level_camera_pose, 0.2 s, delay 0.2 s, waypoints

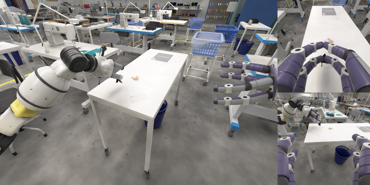R 380 291 486, -80 29 53, 54 -5 84, 202, tips 29 -117 235, 29 116 235, -29 116 235, -29 -116 235. L -138 384 764, 41 54 73, 87 1 -49, 0, tips 29 8 235, 29 -10 236, -29 -12 236, -29 14 235. Camera 1265, 0 59 81, 100 0 0
R595573372420529553554495584202t500500500i500500500m500500500r500500500 L466596441541554573587501451000t500500500i500500500m500500500r500500500

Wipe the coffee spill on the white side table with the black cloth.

R595573372421530553554496584202 L461598437542556571586500449000t500470484i500546473m500544475r500456476
